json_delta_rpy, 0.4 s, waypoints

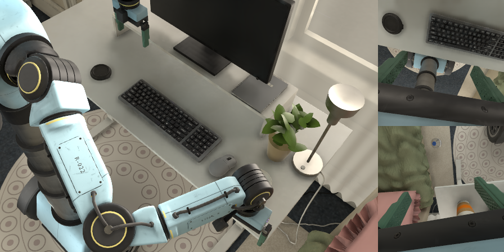R 174 -678 237, -3 -6 -100, -9 99 -6, 110. L 419 -24 326, 0 0 -100, 1 -100 0, 110. Camera -179 -781 1124, 45 37 -81, 67 -74 3

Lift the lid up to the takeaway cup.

{"right": {"position": {"x": 24.5, "y": 27.7, "z": -8.2}, "rotation": {"roll": -12.6, "pitch": 9.3, "yaw": 18.7}}, "left": {"position": {"x": -4.9, "y": 55.4, "z": -37.8}, "rotation": {"roll": -0.1, "pitch": 0.1, "yaw": -0.4}}}
